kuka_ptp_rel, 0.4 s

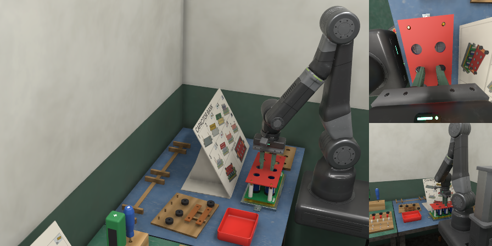R joints -19 16 130 0 34 -71, 299 13 883, 0 0 -100, 100 0 0, 28. Torso joints 424. Base. Camera 108 1512 1766, 29 -85 -43, -94 -33 2

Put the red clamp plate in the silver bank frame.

PTP_REL {A1 0.03, A2 0.49, A3 0.03, A4 0.00, A5 -0.52, A6 -0.03}
GRIP(0.0)
